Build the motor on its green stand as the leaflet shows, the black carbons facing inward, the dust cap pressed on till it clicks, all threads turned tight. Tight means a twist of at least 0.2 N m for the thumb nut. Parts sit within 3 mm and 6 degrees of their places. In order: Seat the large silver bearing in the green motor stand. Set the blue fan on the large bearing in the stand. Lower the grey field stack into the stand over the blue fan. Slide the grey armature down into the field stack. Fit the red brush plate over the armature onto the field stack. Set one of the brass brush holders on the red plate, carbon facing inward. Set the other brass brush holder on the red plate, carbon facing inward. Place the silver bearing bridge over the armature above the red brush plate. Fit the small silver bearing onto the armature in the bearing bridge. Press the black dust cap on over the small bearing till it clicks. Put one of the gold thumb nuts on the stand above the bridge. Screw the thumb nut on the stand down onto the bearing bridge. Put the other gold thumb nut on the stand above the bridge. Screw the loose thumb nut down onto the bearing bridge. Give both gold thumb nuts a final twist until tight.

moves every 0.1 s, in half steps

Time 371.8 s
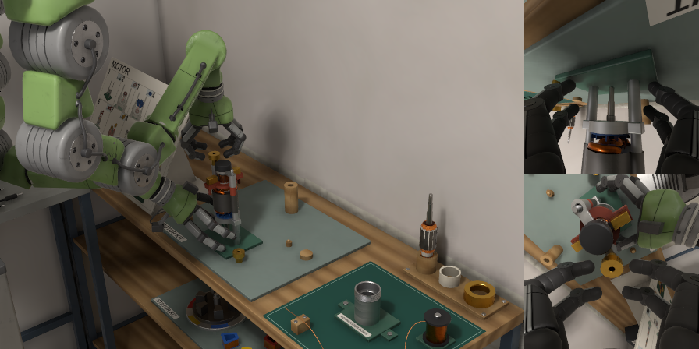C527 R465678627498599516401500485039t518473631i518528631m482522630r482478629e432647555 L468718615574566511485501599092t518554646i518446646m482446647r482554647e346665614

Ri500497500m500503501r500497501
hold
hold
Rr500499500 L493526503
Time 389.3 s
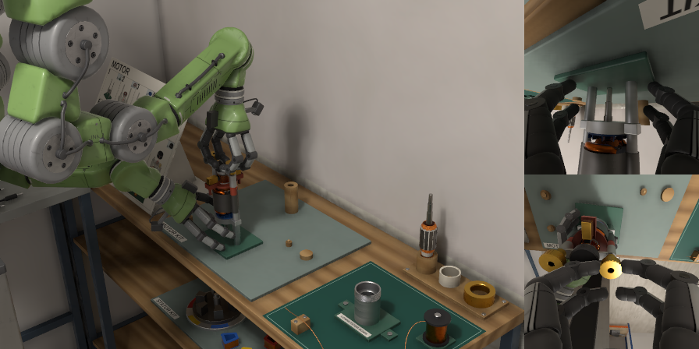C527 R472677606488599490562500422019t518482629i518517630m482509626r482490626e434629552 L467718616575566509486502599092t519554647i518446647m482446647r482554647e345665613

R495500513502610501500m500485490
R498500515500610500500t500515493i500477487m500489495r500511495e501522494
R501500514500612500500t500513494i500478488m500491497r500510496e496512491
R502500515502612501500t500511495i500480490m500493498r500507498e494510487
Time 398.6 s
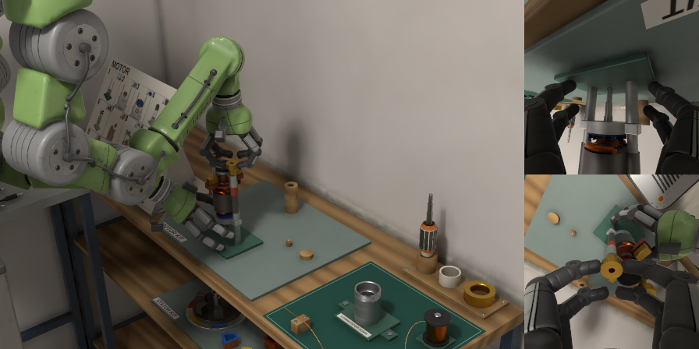C527 R477677613504599515403500525020t519482631i518518631m482512629r482488629e432648549 L468718616575566509485502599092t519554647i518446647m482446647r482554647e345666613

R520502493500612500500m500502500
R520502491500610500500t499502499i500494498m500501500e500502504
R516502489500610500500t499504498i500492497m500498499r500502499e496486502 Le503496502
R515502486500612500500t500505498i500490496m500495498r500504498e498480503
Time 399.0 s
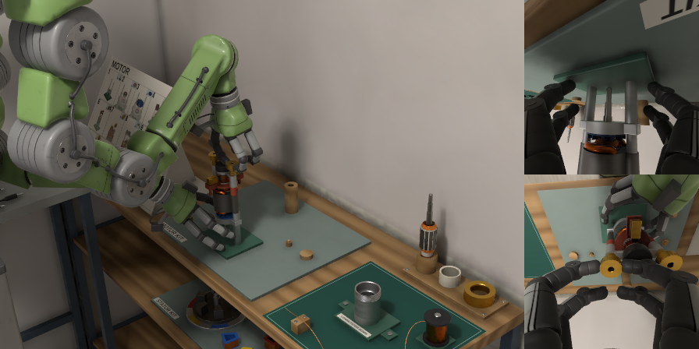C527 R480677611513599508450500587019t518481631i518517631m482513630r482487630e432649550 L468718616575566510485502599092t518554646i518445647m482446647r482554647e345665613

R510502483500612500500t500506497i500490495m500494497r500505497e498476503 Le503498502
R509502482498610499500m500496498e498468503 Le503500502
R504502481498610499500i500492496m500499500r500501500e500462504 Le502504504
R501500482500612500500t500504498i500493497m500502501r500499501e501458503 Le503504502
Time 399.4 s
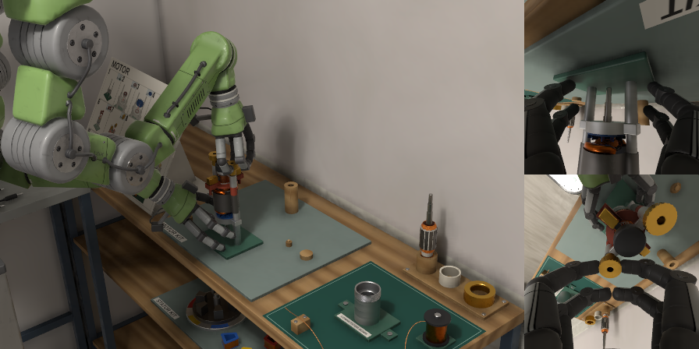C527 R481677608515599495527500596018t518482631i518516630m482508627r482492627e431643551 L468718616575566509485502599092t518553646i518445647m482446647r482554647e345665613

R498500485500612500500i500494498m500503502r500497502e502456504 Lt500500501e501502503
R495502485500612500500t500503499i500495498m500504502r500497502e504458505 Li500489499e502502504
R491502488500612500500t500503499i500496498r500497501e506472506
R490502489500604500500t500503499m500503501r500497501e508488507
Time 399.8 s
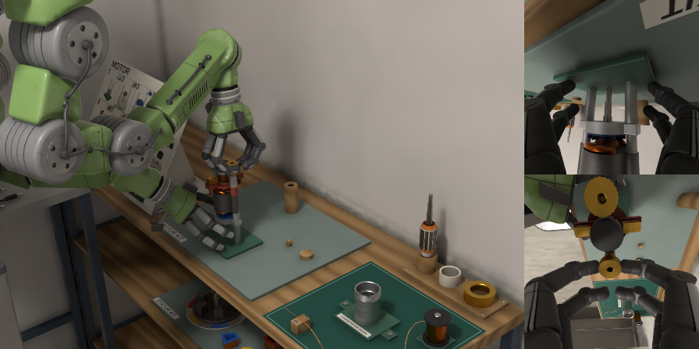C527 R478677605508599486588500547019t518481631i518516631m482512629r482489629e432635552 L468718616575566510485502599092t518554647i518445647m482446647r482554647e345665613

R495502492500566500500i500497499e504498505
R500502496500526500500e502500501
Ri500495498m500499500r500501500
Rt500505498i500493497m500497499r500503499 Lt501500499
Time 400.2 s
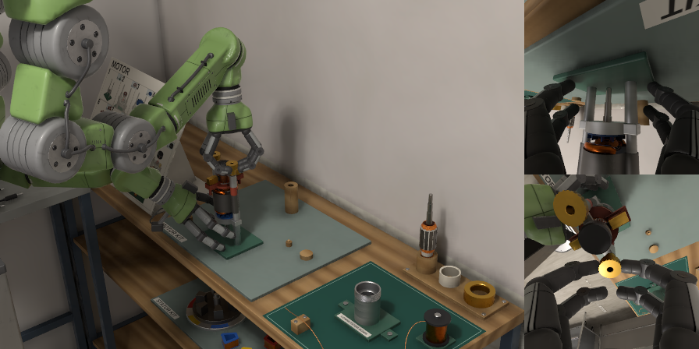C527 R477677604503599484598500519020t518481631i518517631m482513630r482487630e433634553 L468718616575566510485502599092t518554647i518445646m482446647r482554647e345665613

Rm500497498r500503498
Rt500501499i500498499m500500499r500500499 Li500490499
Rt500499500i500501500m500503501r500497501
Rt500498500i500502500m500504501r500496501
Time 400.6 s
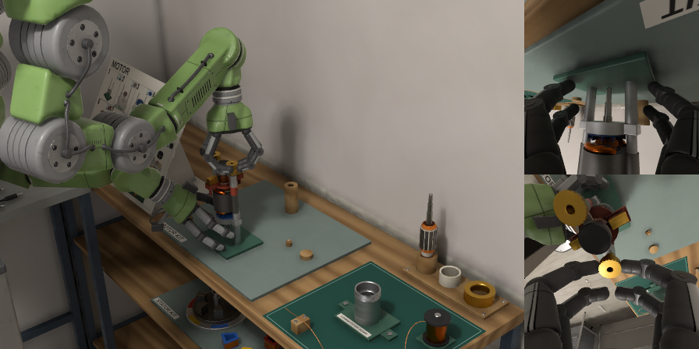C527 R477677604503599484598500519021t518480631i518517631m482512629r482489628e433634553 L468718616575566509486502599092t519554646i518445646m482446647r482554647e346665613

Rt500498500i500502500m500504501r500496501 Li500490500
Rt500497500i500503500m500504501r500496501
Rt500495500i500506500m500508501r500492501 Lt500500501
R503500499t500497500i500505500m500508501r500492501
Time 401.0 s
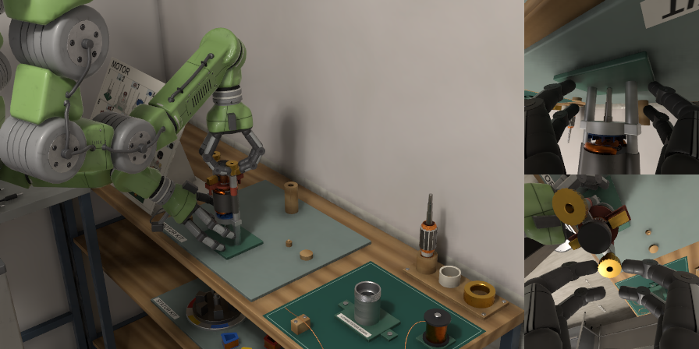C527 R477677604503599484598500519027t518477631i518520631m482517630r482483630e433634552 L468718616575566509486502599092t519554646i518446646m482446647r482554647e346665613

hold
Rt500501499
hold
Rr500499500 Li500490500
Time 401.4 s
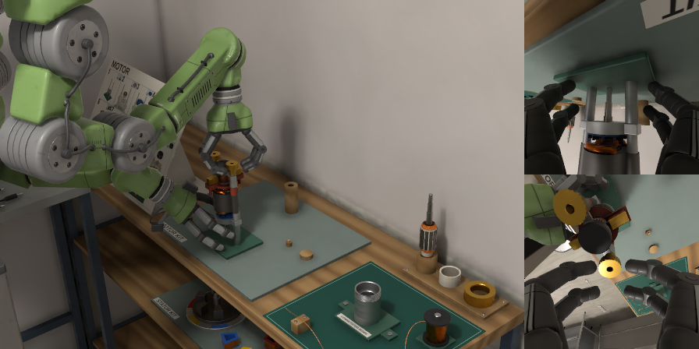C527 R477677604503599484598500519031t518476630i518524631m482523631r482477631e433634553 L468718616575566510485502599092t519554647i518446646m482446647r482554647e345665613

R505502499502492501500
R509502501502456501500 Lt499500500
R515502502500416500500
R518500506500394500500e488496486 Le503502502
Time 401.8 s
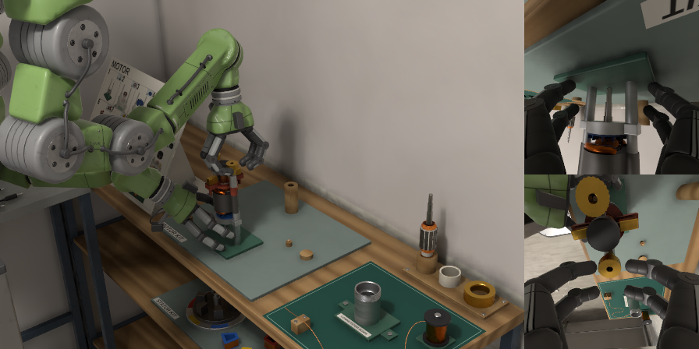C527 R479677605509599487583500556031t518476630i518524631m482523631r482477631e432635552 L468718616575566509485502599092t518554647i518446646m482446647r482554647e345665613

R516500507500390500500 Lt500499499
R512500512500390500500
R509500512500390500500
R506502513500390500500 Lt501499500
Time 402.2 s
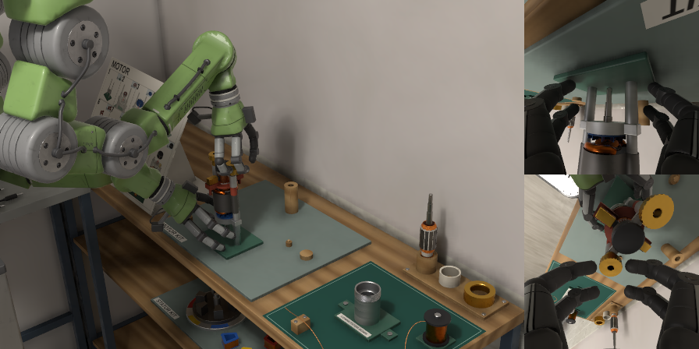C527 R481677608516599497518500598031t518476630i518524631m482523631r482477631e430635548 L468718616575566509486503599092t518554646i518446646m482446647r482554647e345665613

R505502515500390500500e494508487
R501502514500388500500e496516491 Le502504504
R497502512500388500500
R493502512500390500500 Lt501499501
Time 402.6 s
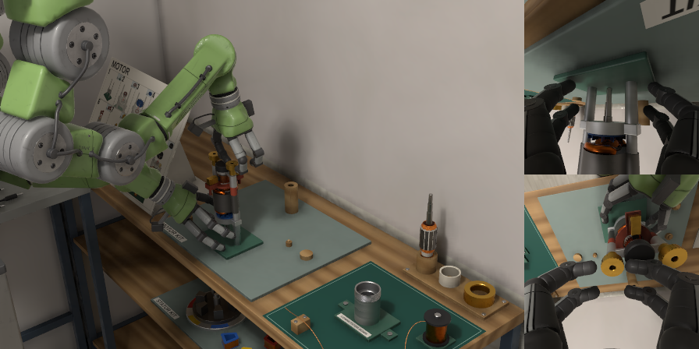C527 R480677611513599509441500581031t518476630i518523630m482523631r482477631e429636546 L468718616575566509486502599092t518554646i518446646m482446647r482554647e345666613

R491502511500390500500e500498496
R489502507500390500500e504502500
R488502505500388500500e506500501
R487500502500390500500e507500504
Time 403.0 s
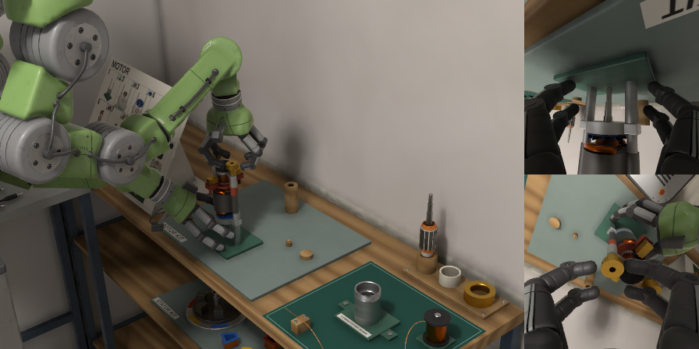C527 R477678613503599516401501515031t518476630i518523631m482523631r482477631e429636545 L468718616575566510486502599092t519554647i518446646m482446647r482554647e345666613

R489500498500390500500e509496508 Lt500499500
R487502495500388500500e513494510 Li500491500
R488500493500388500500e512492512
R490502489500388500500e513492513
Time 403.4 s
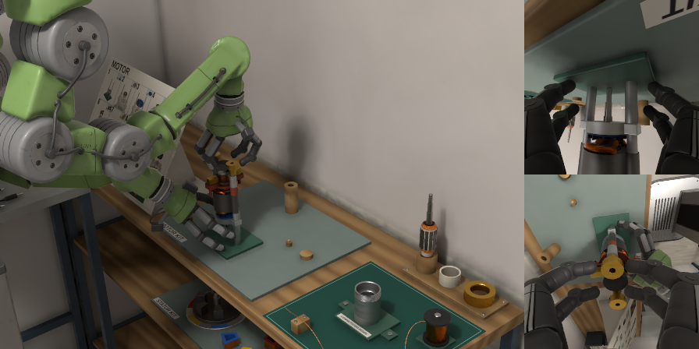C527 R474677612491599513421500439031t518476630i518523631m482523631r482477631e431635547 L468718616575566509486502599092t519554647i518446646m482446647r482554647e345665613

R492500486500388500500e511484513 Le503500502
R495502485500388500500e511484513
R496500484500388500500e509484512 Le503502502
R500500484500390500500e508484514
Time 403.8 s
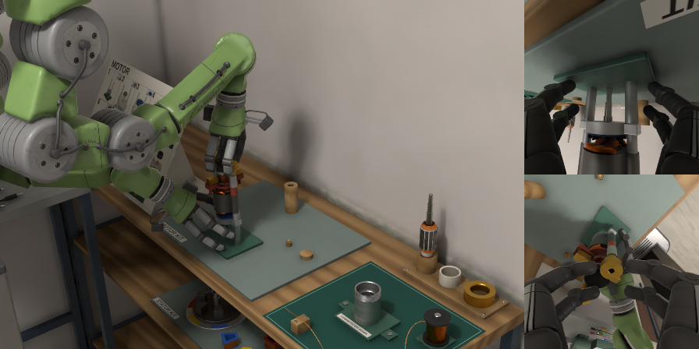C527 R472678609485599502488500401031t518476630i518523631m482523631r482477631e433632550 L468718616575566509486502599092t519554647i518446646m482446647r482554647e345665613

R504500481500388500500e506486513 Le503500502
R506502482500388500500e505486512 Le503502502
R508502482500388500500t500503501i500497500m500497500r500503500e500486507
R514500485500388500500t500505501i500495500m500495500r500505500e499484506 Le503498502
